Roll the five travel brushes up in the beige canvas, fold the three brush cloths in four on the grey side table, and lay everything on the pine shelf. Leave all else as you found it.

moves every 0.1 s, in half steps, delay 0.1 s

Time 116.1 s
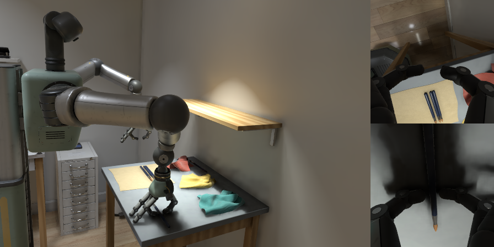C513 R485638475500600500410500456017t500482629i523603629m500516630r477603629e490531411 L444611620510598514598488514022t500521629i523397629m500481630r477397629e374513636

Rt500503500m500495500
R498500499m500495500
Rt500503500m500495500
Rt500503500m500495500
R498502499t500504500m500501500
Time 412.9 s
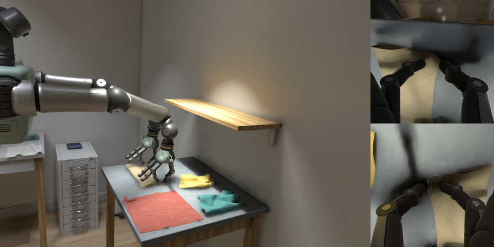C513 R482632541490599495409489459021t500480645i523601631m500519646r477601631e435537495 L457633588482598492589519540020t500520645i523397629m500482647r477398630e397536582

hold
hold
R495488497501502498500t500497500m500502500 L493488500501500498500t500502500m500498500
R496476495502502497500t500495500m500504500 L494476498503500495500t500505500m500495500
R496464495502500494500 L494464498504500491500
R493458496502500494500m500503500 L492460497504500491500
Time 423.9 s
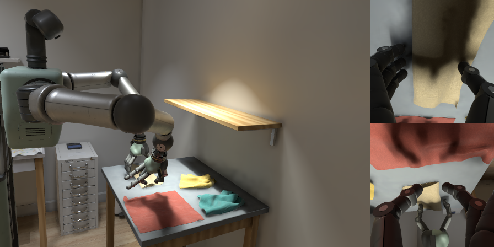C513 R473620507481588543409500459030t500475645i523601631m500523647r477601631e469531408 L452632557501600501587499549083t500551645i523451647m500450647r477451647e413525609

L497508501
L499504502
hold
L497498501
hold
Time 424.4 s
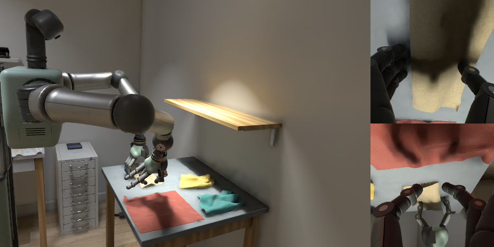C513 R473620507481588543409500459030t500475645i523601631m500523647r477601631e469531408 L452634557501600500587499549083t500551645i523451647m500450647r477451647e413526608

Lt500498500i500501500m500501500r500501500
Lt500494500i500505500m500504500r500505500
Lt500491500i500508500m500508500r500508500
Lt500489500i500511500m500511500r500511500
Li500512500m500511500r500512500
Li500512500m500511500r500512500
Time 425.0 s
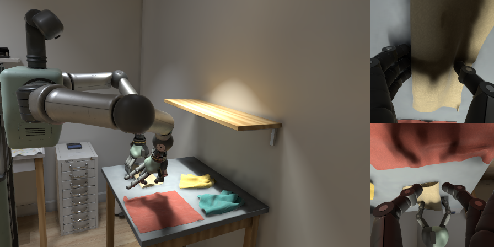C513 R473620507481588543409500459030t500475645i523601631m500523647r477601631e469531408 L452634557501600500587499549066t500542645i523459647m500458647r477459647e413526608

Lt500494500i500505500m500506500r500505500
Li500505500m500505500r500505500
Lt500495500i500503500m500505500
Lt500495500
Lt500497499m500502499
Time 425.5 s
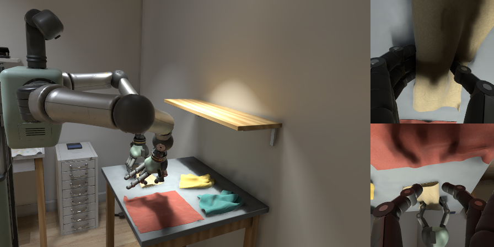C513 R473620507481588543409500459030t500475645i523601631m500523647r477601631e469531408 L452634557501600500587499549051t500536645i523468647m500468647r477468647e413526608

Lt500492498i500504499m500504499r500505499
Lt500488498i500507499m500506499r500507499
Lt500488498m500506499
hold
Lm500506499r500507499
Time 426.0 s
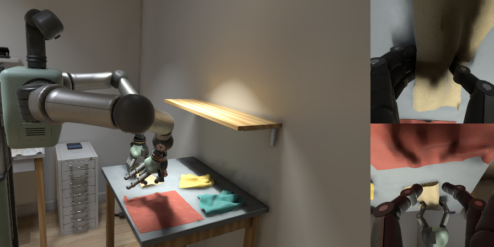C513 R473620507481588543409500459030t500475645i523601631m500523647r477601631e469531408 L452634557501600500587499549048t500535645i523469647m500469647r477469647e413526608

Lt500488498
hold
hold
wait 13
L497496501
L496492499
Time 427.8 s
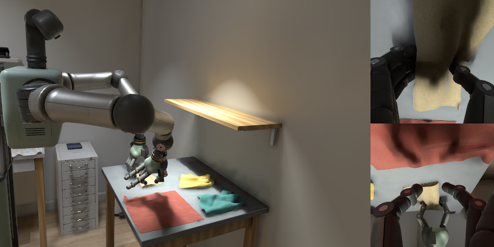C513 R473620507481588543409500459030t500475645i523601631m500523647r477601631e469531408 L452634557501600500587499549048t500535645i523469647m500469647r477469647e413526608

L496488499m500506499
L494484498t500488497i500505499r500507499
L494484498t500488497i500506499m500506499r500507499
L496484499t500492498i500506499m500506499r500506499
L496486499t500494499i500505499r500505499
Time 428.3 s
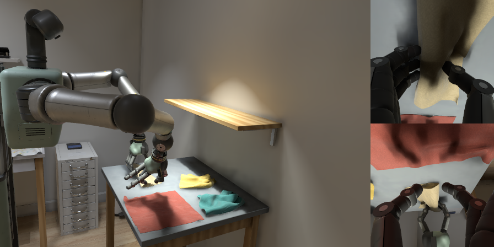C513 R473620507481588543409500459030t500475645i523601631m500523647r477601631e469531408 L452630557501600500587499549030t500523643i523476646m500475646r477476646e412524609

L497490501t500495500i500505500m500505500r500505500
Lt500495500i500504500m500504500r500504500
Lr500503500
L497498501t500498500i500503500m500503500r500503500
Lt500501501
Lt500502502i500501501m500501501r500501501
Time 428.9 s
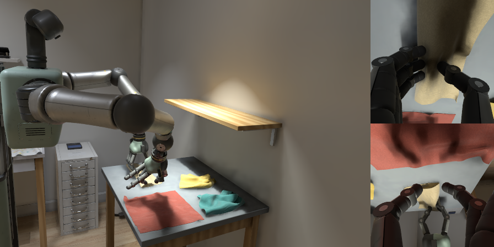C513 R473620507481588543409500459030t500475645i523601631m500523647r477601631e469531408 L451629557501600501587499549017t500517642i523482645m500482645r477483645e412523609

L497494501t500505502i500498501m500498501r500498501
L498484503t500512502i500489501m500490501r500489501
L495476508t500519502i500482501m500482501r500481501
L490470515t500519501i500481500m500482500r500481500
L487470523i500487500m500487500
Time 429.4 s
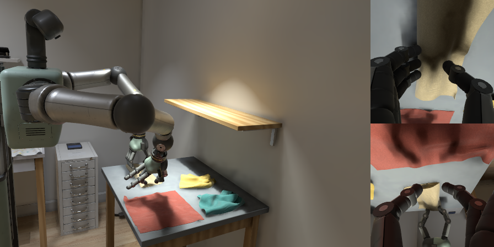C513 R473620507481588543409500459030t500475645i523601631m500523647r477601631e469531408 L451626558501600501587499549033t500526645i523475647m500475647r477475647e411521610

L487472527
L485478531499500502500
L488484533
L489490536
L488496537499500502500
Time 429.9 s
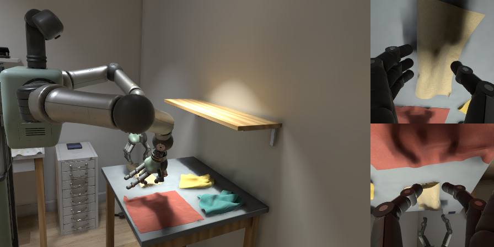C513 R473620507481588543409500459030t500475645i523601631m500523647r477601631e469531408 L448619566501600500587500549059t500539645i523462647m500462647r477462646e404517616

L488498537e479494517
L488500537499502502500
L489502538
L489502538499500502500
L490500537501500503500
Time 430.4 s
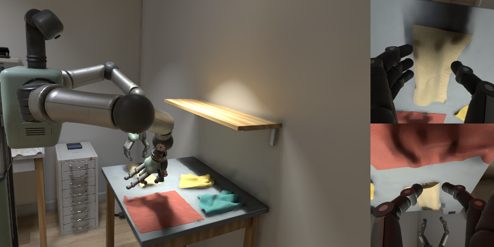C513 R473620507481588543409500459030t500475645i523601631m500523647r477601631e469531408 L446619576499600499588501548059t500539645i523462647m500462647r477462646e398516622

L489500531
L492500523
L493500517
L495500511499500502500
hold
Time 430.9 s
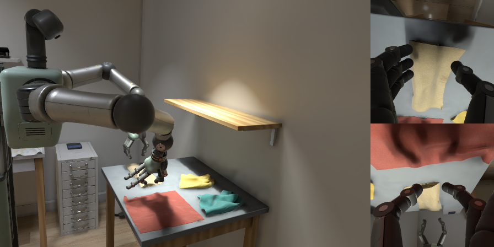C513 R472620507481588543409500459030t500475645i523601631m500523647r477601631e469531408 L444620583498600499588502548059t500539645i523462647m500462647r477462646e393517625

hold
hold
Lt500503501i500495501m500497501r500495501
Lt500512503i500481501m500488502r500481501
Lt500523503i500461497m500475502r500461498
Lt500531500i500452490m500469500r500444484
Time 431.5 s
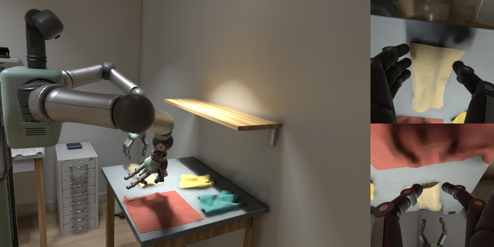C513 R473620507481588543409500459030t500475645i523601631m500523647r477601631e469531408 L444620583497600499588503548071t500545647i523452648m500456648r477452648e393517626

Lt500525498i500454483m500474498r500459487
Lr500477488
Lt500509497i500485489r500489492
Li500494494r500494495
Lt500503499m500500499r500493494
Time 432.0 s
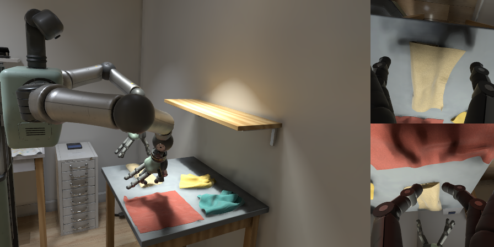C513 R473620507481588543409500459030t500475645i523601631m500523647r477601631e469531408 L444620583497600499588503548126t500573646i523400632m500426647r477404635e393517626

R498498503498500499500 Lt500498499m500504499
R497498508497500498500 L499498502t500493500m500507500
R497498512495502497500 Lt500490500m500509500
R497498515492502495500 L499500502501502498500t500489500m500510500
R498498518489502495500 Lt500491500m500511500
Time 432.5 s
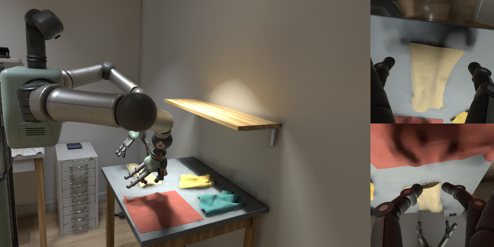C513 R472620509483590540408500460030t500475645i523601631m500523647r477601631e470530410 L444620584497600499588503548115t500567645i523402633m500434647r477399631e393517626

R497498519491500496500e516486544 Lt500492500m500511500
R498498521492500495500e515482546 Lt500494500m500511500
R497498519490500493500e515484546 L498500499t500494500m500511500
R497498519491500496500e514490545 Lt500494500m500511500
R497498519491500496500e512494544 L497502501t500493499m500511500
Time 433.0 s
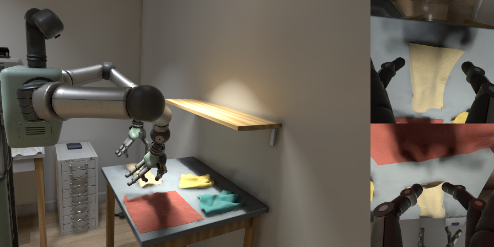C513 R472620514487594532408501460030t500475645i523601631m500523647r477601631e474526421 L444620584498600499588502547088t500557646i523402633m500451647r477399631e393517626

R497498519491500496500 Lt500492499m500512500
R497498519491500496500 L497500501t500492500m500512500
R498498521492500495500 L498500499t500491500m500512500
R496500521490498493500 Lt500491500m500512500
R496500521491498496500 L500502500t500491500m500511500
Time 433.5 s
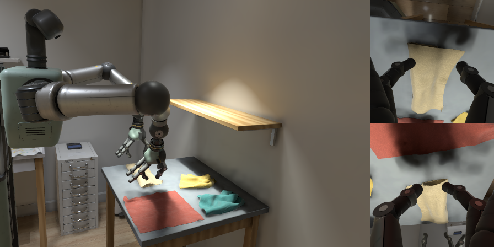C513 R472620520491597523408501460030t500475645i523601631m500523647r477601631e477524432 L444621584498600499588503547062t500547645i523402633m500467647r477399631e393517626

R497500519491500496500 Lt500491500m500506500
R497500519491500496500 Lt500490500m500505500
R497500519491498496500 L498500499t500489500
R494500520491498496500 L498502499t500488500
R496502521491498496500 Lt500499499m500503499
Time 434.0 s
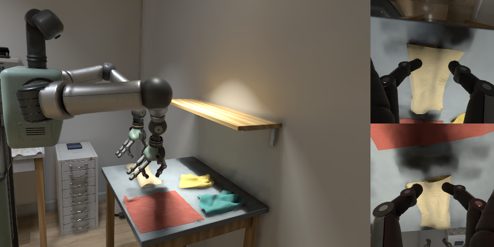C513 R472621525494599514409500459030t500475645i523601631m500523647r477601631e478523445 L444621584498600499588503547039t500534645i523402633m500477647r477399631e393518625

R496504521492496497500 L499502502t500496499i500497497m500507498r500500499
R497504519491496496500 L499502502i500495496m500499500r500498498
R497504519491496496500 L498504499t500495500m500498500
R496504521491496499500 L498504499
R497506519491496499500 Lt500496500
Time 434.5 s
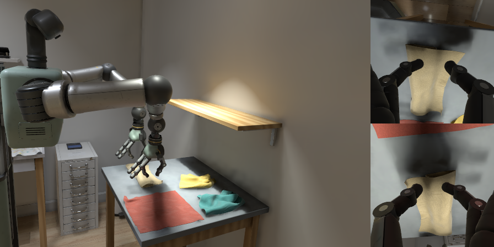C513 R471622531496600505410499456030t500475645i523601631m500523647r477601631e477522458 L444623584498600499588503547033t500528645i523400631m500478646r477400632e394518626

R497504519492496497500 L500502500i500499499m500506499r500498498
R496504514495496497500 Lt500494498i500502502m500512497r500501501
R496502509497496498500 Lt500499500i500499499m500500501r500498498
R498500503 L499500497i500498498m500495501r500496496
R499500502498500499500 Lr500496496
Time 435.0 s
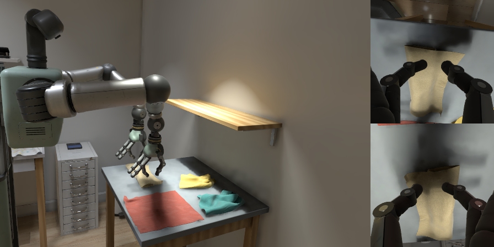C513 R471623535498600499412497453030t500475645i523601631m500523647r477601631e475522468 L444623584498600499588503547023t500524644i523400631m500483645r477401632e394519626

hold
Li500497497r500497498
R499498497
Lr500496497
Lr500498498
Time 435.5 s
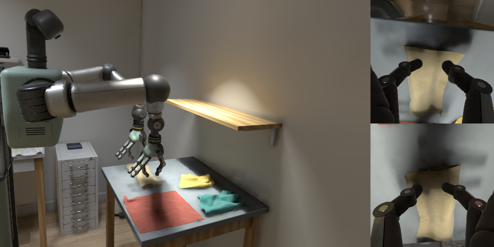C513 R471624535498600499412497453030t500475645i523601631m500523647r477601631e475522469 L445624584498600499588503547030t500525645i523400631m500477646r477399630e394519625

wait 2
Lr500498498
hold
R498498496
R499498494 L499498497
hold
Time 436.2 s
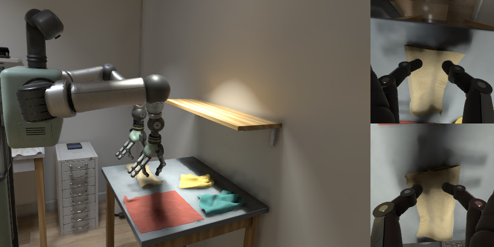C513 R471624535498600499412497453030t500475645i523601631m500523647r477601631e475522469 L445624584498600499588503547030t500525645i523400631m500477646r477399631e394519625

hold
R498500499
R498504499 L498502499
R498508499 L498506499
R500510500 L498512499
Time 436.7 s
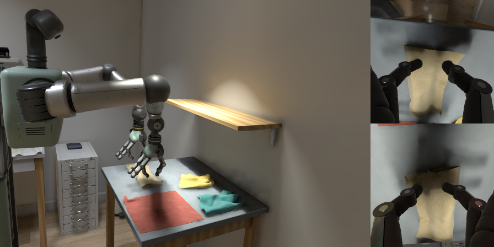C513 R471624535498600499412498453030t500475645i523601631m500523647r477601631e475522469 L445624584498600499588503547030t500525645i523400631m500477646r477399631e394519625

R501514498 L498516499
R499516497 L498516499
R498516499 L498516499
R498514499 L498516499
R498514499 L498516499
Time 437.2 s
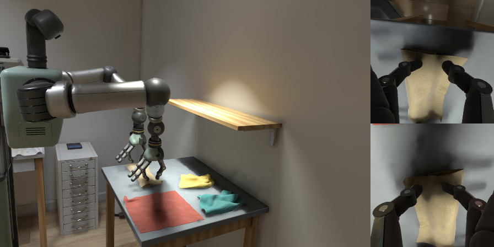C513 R471629535498600499412497453030t500475645i523601631m500523647r477601631e475525470 L445629585498600499588503547030t500525645i523400631m500477646r477399631e395522625

R500512500 L498514499
R501512498 L498512499
R499508497 L498508499
R498506499 L498506499
hold
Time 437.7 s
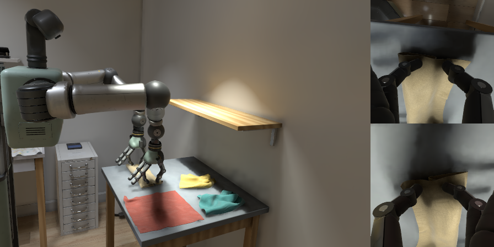C513 R472632535498600499412498453030t500475645i523601631m500523647r477601631e475527471 L445632585498600499588503547030t500525645i523400631m500477646r477399631e396524625

hold
hold
R498500496 L498500499
R498502496 L498502499
R498504499 L497504498
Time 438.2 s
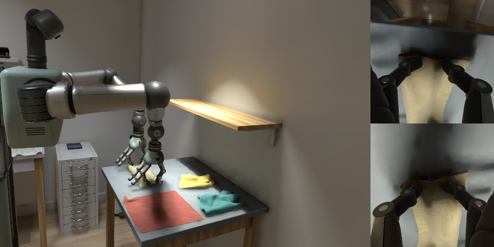C513 R471632535498600499412498453030t500475645i523601631m500523647r477601631e475527471 L445633585498600499588503547030t500525645i523400631m500477646r477399631e396525625

R498504499 L497504498
R498504499 L498504499
R499504497 L498504499
R499504497 L498506499
hold
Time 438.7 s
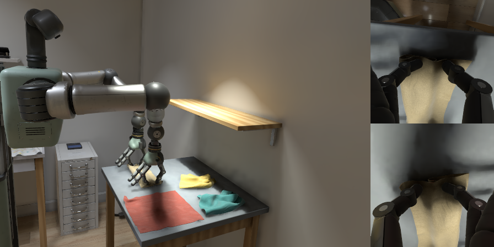C513 R471633535498600499412498453029t500476645i523601631m500523646r477601631e475528471 L444634585498600499588503547030t500525645i523400631m500477646r477399631e396525625

Li500498498m500500501r500498498
Lt500497499i500499499m500505499r500499499
Rm500501501 L498504499t500493498i500502502m500510497r500502502
Lt500492498i500505504m500512497r500506505
Li500507505r500507506
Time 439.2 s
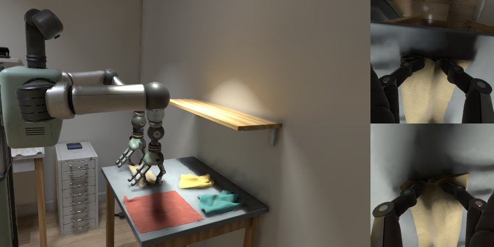C513 R471633535498600499412498453029t500476645i523601631m500523646r477601631e475528471 L444634585498600499588503547021t500522644i523401633m500483644r477401632e396526625

Rt500499500 Lt500497500i500507505m500503500r500508506
Li500506504m500499502r500505503
Lt500500501i500505503m500497502r500501500
Lt500501501i500502501m500497502r500496497
Lr500492495
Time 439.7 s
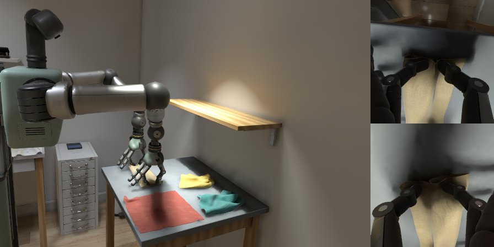C513 R471633535498600499412497453030t500476645i523601631m500523646r477601631e475528471 L445634585498600499588502547013t500518643i523411639m500487644r477412641e396526625

Lt500501501i500496497m500496502r500491493
Rt500501500i500502498m500499500r500502498 Lt500498500i500494496m500500501r500492494
Rt500504500m500496500 Lt500490497i500497498m500512495r500498498
Lt500481492i500502501m500525487r500503502
Rt500504500m500496500 Lt500477489i500507504m500531482r500506504
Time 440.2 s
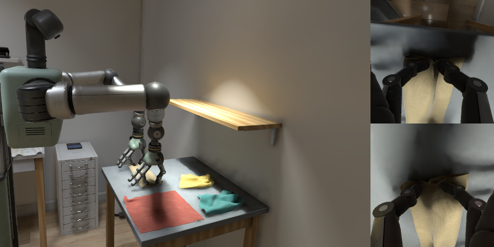C513 R471633535498600499412497453028t500476645i523601631m500522646r477601631e475528471 L445634585498600499588502547010t500516643i523407636m500488644r477403634e396526625

R499502497t500504500m500496500 Li500507504m500526485r500507504
Rt500504500 L498502499i500507504r500507504
Rt500504501m500496501 Lt500480490i500506503r500507504
Rt500504501 Li500506503m500526484r500507504
Rt500504500i500502498m500496500 Li500505503r500507504
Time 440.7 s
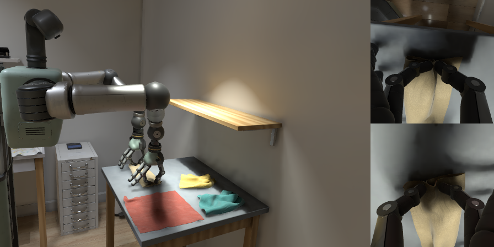C513 R471633535498600499412497453017t500482645i523601631m500517646r477600631e475528471 L444635585498600499588502547001t500512642i523416642m500493642r477414640e396526625

Rt500505500m500495500 Li500504502r500506503
R499502497t500506500 Li500504502m500527484r500506503
Rm500496500
Rt500505500m500496500
Rt500506499m500495500
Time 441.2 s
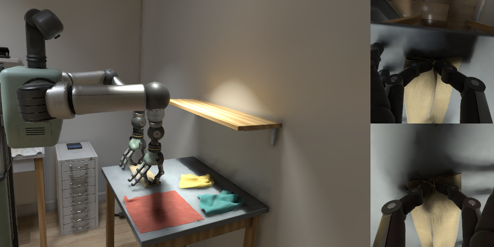C513 R471633535498600499412498453008t500487645i523600632m500513646r477600631e475528471 L445635585498600499588502547001t500512642i523422645m500493642r477422645e396526625

Rt500506499
Rt500506499m500495500
Rt500506500m500497500
Rm500499500
R499502497t500504499
Rt500511494i500501499m500482492r500501499 L498504496
R498502499t500520488i500498501m500468482r500498502
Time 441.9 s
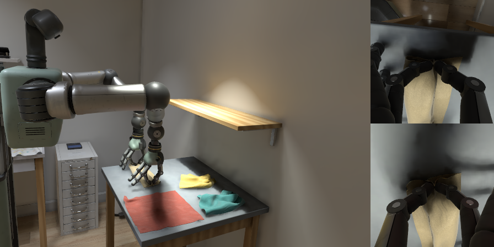C513 R472633535498600499412498453001t500493646i523600632m500512647r477600631e475528471 L445635585498600499588502547001t500512642i523422645m500493642r477422645e396526625

Rt500526484i500495504m500460474r500494504 L497502498
Ri500494505r500493506
R499502497i500495503r500493505
Ri500497502r500493504
Ri500497502r500493504
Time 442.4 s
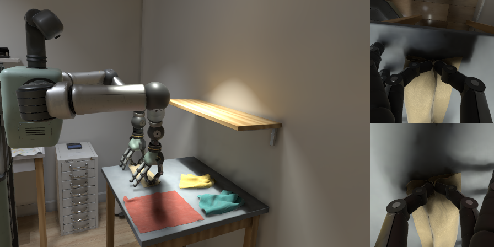C513 R472633535498600499412498453000t500493645i523591639m500511647r477593637e475528471 L444635585498600499588502547001t500512642i523422645m500494642r477422645e396526625

Ri500494503r500493504
Ri500495503r500493504
Rr500493504
Ri500495502r500493503
Ri500496502r500495502
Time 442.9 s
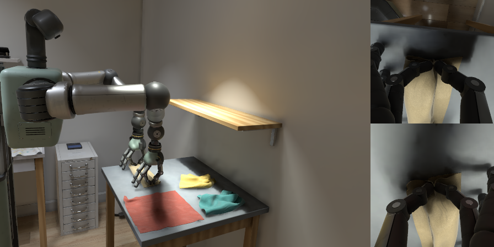C513 R471633535498600499412498453000t500493645i523586642m500511647r477582643e475528471 L444635585498600499588502547001t500512642i523422645m500494642r477422645e396526625

R499504497i500496502
Ri500496502
R499502497
L498504499
Ri500498501
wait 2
R498498496 L497498498
R498494496 L497494498
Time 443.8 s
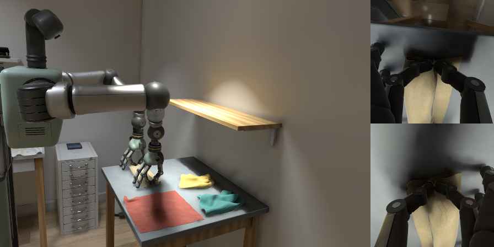C513 R471633535498600499412498453000t500493645i523578645m500511647r477578645e475528471 L445635585498600499588502547001t500512642i523422645m500494642r477422645e396526625

R498490496 L497490498
R497486498 L497486498
R497484498 L497484498t500479490
R497486498 L497486498
R498488496 L497488498
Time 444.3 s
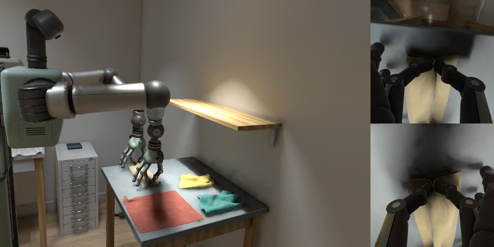C513 R471631535498600499412498453000t500493645i523578645m500510647r477578645e475527470 L444632585498600499588503547000t500512643i523422645m500494642r477422645e395524626

R498492496 L497492498t500479489m500528483
hold
R498498499
R498498499
hold
Rt500525484m500462475
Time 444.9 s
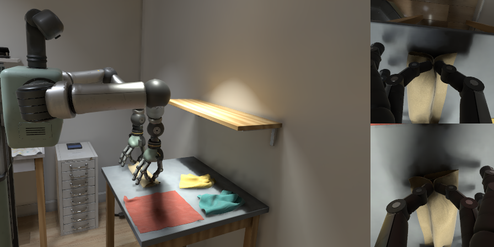C513 R471629535498600499412498453000t500493645i523578645m500510647r477578645e476526470 L444631585498600499588503547000t500511643i523422645m500493643r477422645e395524626

R500498500t500515490i500506497m500473484r500506497 L498500499
R502500501t500496497i500517490m500495495r500514493 L500502500
R501500503t500482500i500517490m500513500r500519489 L500504500
R501502503t500480500i500513491m500517500r500514491 L501504498
Rt500481501i500512491m500518502r500511491 L499504497
R502500501501500503500t500490500i500509493m500509501r500508493 L499502497
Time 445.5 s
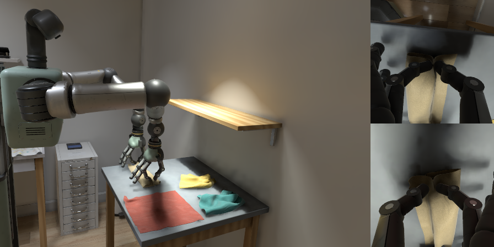C513 R471629536498600499412497453017t500482644i523594636m500517646r477595636e475526470 L444632585498600499588503547000t500511643i523422645m500493643r477422645e395524626

R502500501t500497500m500502500r500506495 L501500498
R502502501499500502500 L501500498
R500502500498500503500m500499500
R500502500 L500500500
R498502499499498502500
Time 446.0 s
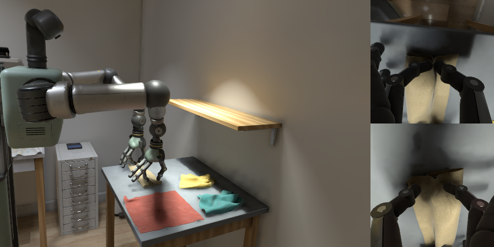C513 R472630536496600498412496453035t500473645i523603629m500525646r477603629e475527471 L444632585498600499588503547000t500511643i523422645m500493643r477422645e395525625

L499500497
hold
hold
hold
R497500498
R495504497500502500500
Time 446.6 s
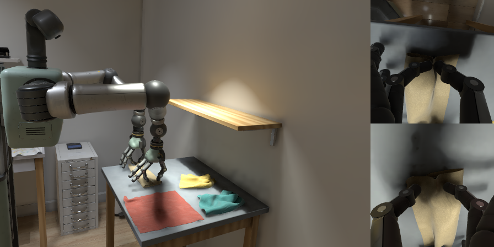C513 R472630536495600497412494452034t500473645i523603629m500525646r477603629e475527472 L444633585498600499588503547000t500511643i523422645m500493643r477422645e396525625

R494506494
R494506494
R496504495
R495504497
hold
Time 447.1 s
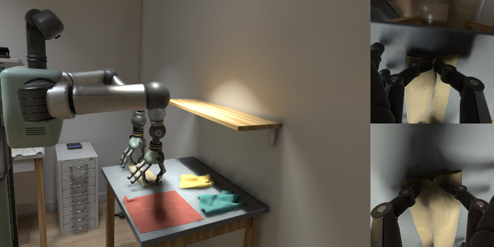C513 R471632536495600497412494453034t500473645i523603629m500525646r477603629e475528472 L444633585498600499588503547000t500511643i523422645m500493643r477422645e396525625

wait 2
R499500497
R499502497
R498504496
R497504498
R498504499
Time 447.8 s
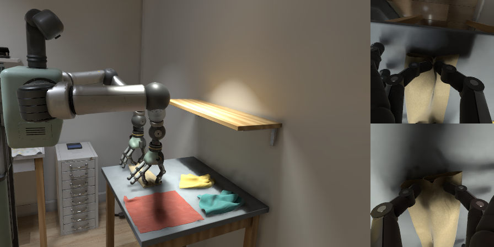C513 R471633535495600497412494453034t500473645i523603629m500525646r477603629e475529472 L444633585498600499588503547000t500511643i523422645m500493643r477422645e396525625

hold
R497504498
hold
Rt500499501
R498504496
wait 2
Rt500503500m500497500
Rt500506500m500494500
Rt500504500m500490500
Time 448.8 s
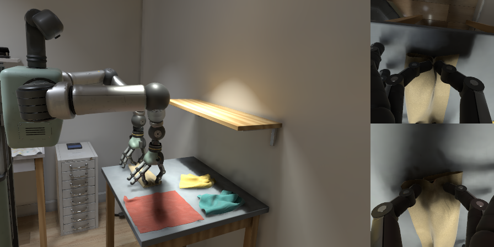C513 R471633536495600498412495453032t500474645i523603629m500524646r477603629e475529472 L444633585498600499588503547000t500511643i523422645m500493643r477422645e396525625

Rt500504500m500495500
Rt500504500m500495500
Rm500497500
Rt500504501
Rt500499501m500499500
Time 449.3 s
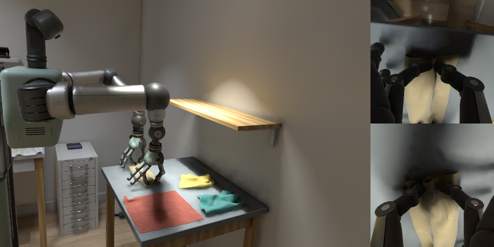C513 R471633535495600497412494453019t500480644i523603629m500517647r477603629e475529472 L444633585498600499588503547000t500511643i523422645m500493643r477422645e396525625

Rt500508497i500498501m500485494r500497503
Rt500517493i500495504m500472487r500494505
Rt500519492i500494505m500471485r500494505
R498502499t500513495i500494505m500483492r500494505
R497502498t500509497i500494505m500488495r500494505
